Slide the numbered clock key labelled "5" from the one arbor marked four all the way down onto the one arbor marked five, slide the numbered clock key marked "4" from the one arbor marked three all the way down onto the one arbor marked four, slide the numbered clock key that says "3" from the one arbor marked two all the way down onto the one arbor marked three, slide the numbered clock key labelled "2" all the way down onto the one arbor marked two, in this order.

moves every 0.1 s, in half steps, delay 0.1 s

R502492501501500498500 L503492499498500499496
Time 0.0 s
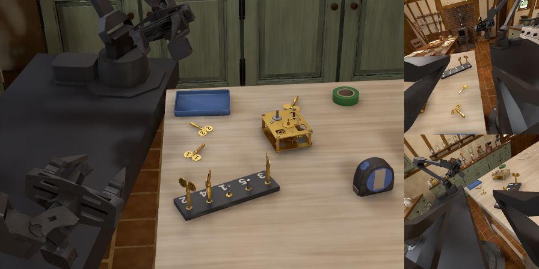C531 R457647473536508593590525463066 L477647579510508401407535493066

L503490497498502495500
L505490494501506489495
L508490482505512476500
L511488466509520460496
L514492447514530445500
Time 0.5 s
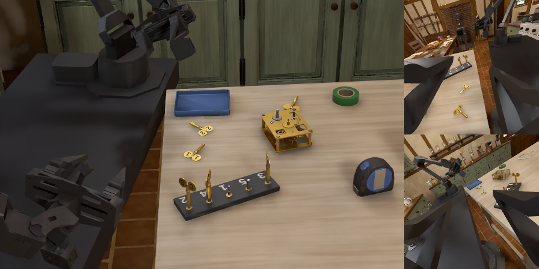C531 R457647473536508593590525463066 L478648577506511401411545499053

L517494431518538433496
L522498420518542427500
L524498414515544423496
L526500411514546423500
L523500407512548422496
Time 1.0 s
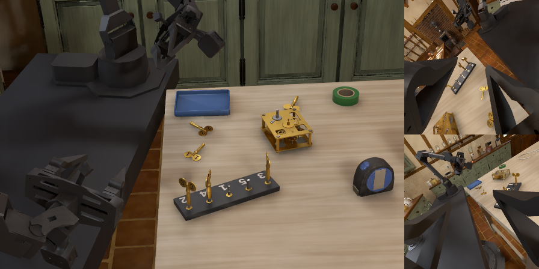C531 R457647473536508593590525463066 L481649562486526405447579530045

L524500405509548423500
L524500405507548422496
L524500405505548423500
L523498403505548423496
L523498403502550424500
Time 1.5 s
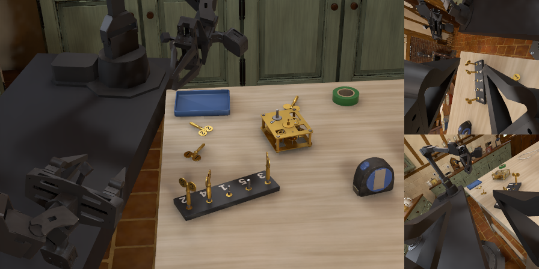C531 R457647473536508593590525463066 L485652543473545415506589545033

L523498403500552423495
L524498405498552422500
L523498407498554424496
L522500409498554424500
L524502410498554424496
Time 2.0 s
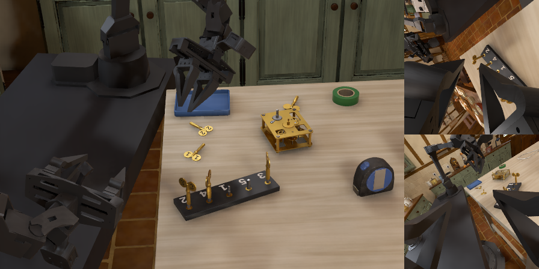C531 R457647473536508593590525463066 L490655525471561426565569532024

L525506412498556424500
L524508414497556426496
L523510421498554428500
L520510428495550434500
L517512440496542443500
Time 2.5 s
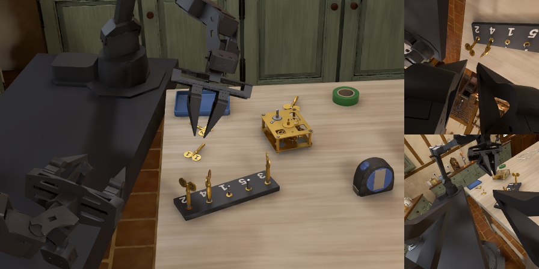C531 R457647473536508593590525463066 L495661509479575437596527500016

L515516454496532452500
L511518472496522465500
L508518484497512479500
L506508492
hold
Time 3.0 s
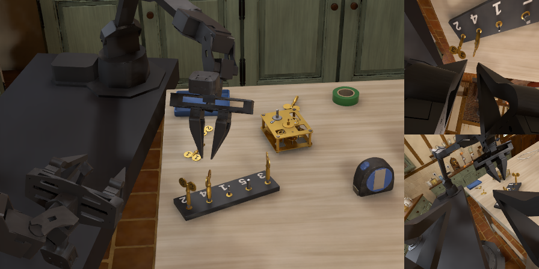C531 R457647473536508593590525463066 L497668504486579440599505484016

L501496498
hold
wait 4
L503496499
L504504500
L505518503498502499500
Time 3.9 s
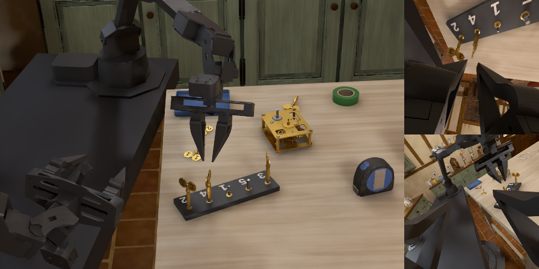C531 R457647473536508593590525463066 L497669504487579440599504484016

L507528503
L507530503
L508526502
L506518501
L507510499
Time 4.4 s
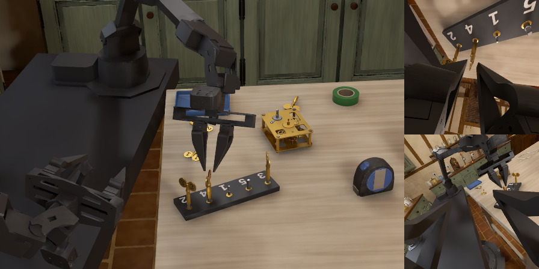C531 R457647473536508593590525463066 L497676504486579440598504483016

hold
hold
hold
L503490499496498498484
hold
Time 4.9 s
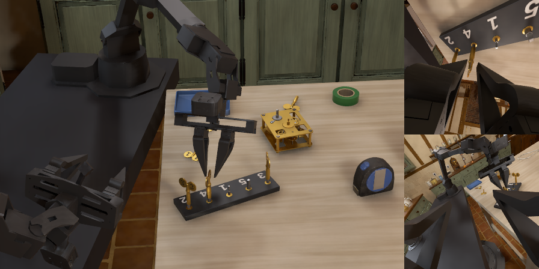C531 R457647473536508593590525463066 L498678504486579440598504483016

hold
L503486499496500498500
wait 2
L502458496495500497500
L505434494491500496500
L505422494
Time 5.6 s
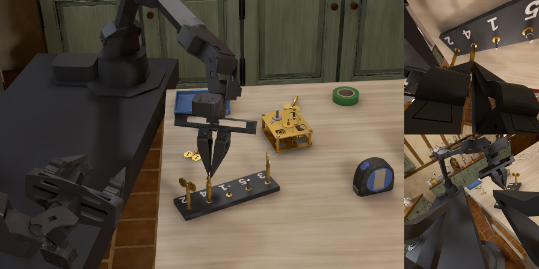C531 R457647473536508593590525463066 L498678505486579440598505483001

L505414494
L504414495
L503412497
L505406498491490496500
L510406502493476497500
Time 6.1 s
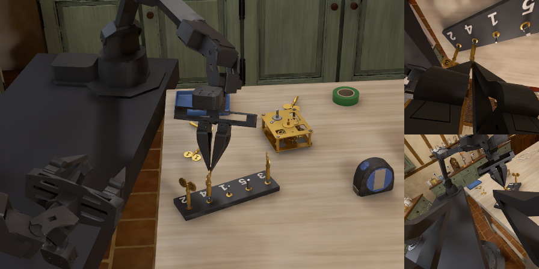C531 R457647473536508593590525463066 L498673504486579441598505483001

L523414513496454498500
L537426524496434498500
L547444537493420501500
L553454542488416501500
L556456541480420500500
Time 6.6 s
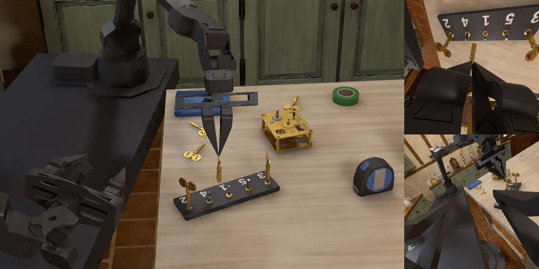C531 R457647473536508593590525463066 L504668509507581442596510526001

L553458538474428499500
L540466527473444496500
L527478517478462496500
L515498507486480498500
L506512501493492497500
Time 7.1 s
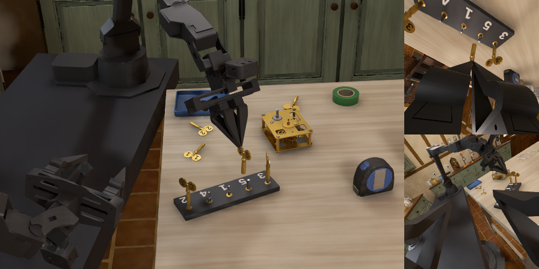C531 R457647473536508593590525463066 L513670515531575442574518564001

L501508498
hold
hold
hold
hold
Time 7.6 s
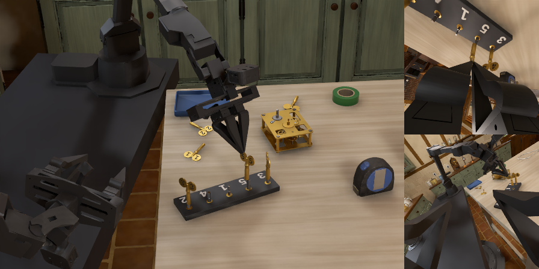C531 R457647473536508593590525463066 L513673516533574442573518566001

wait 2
L500466500493498497500
L501448503487496494500
L501444503
L501448503487498494500
L502470501493498497500
L503494499496498498500
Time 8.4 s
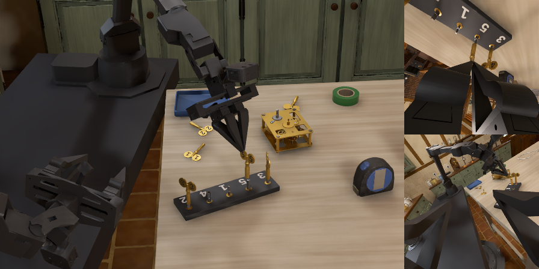C531 R457647473536508593590525463066 L514672516535573441572519567001

L503500499
L503502497
L505498494
L507488490
L504488486503502497500
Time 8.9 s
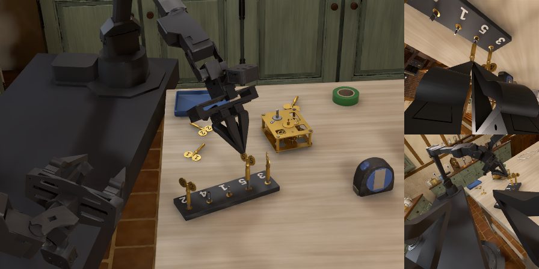C531 R457647473536508593590525463066 L514674516535573441571520567001

L500488485510500498500
L496490485517500497500
L496486485517498497500
L497486488
hold
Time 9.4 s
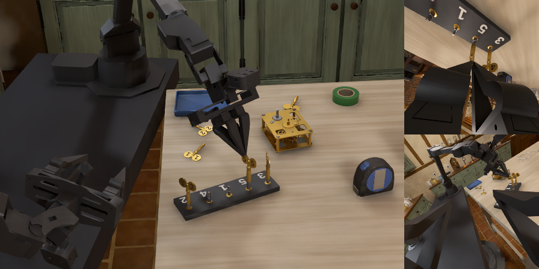C531 R457647473536508593590525463066 L514675515536578449571513569001

L501484494501500498500
hold
hold
L503492497
L507500499498502499500
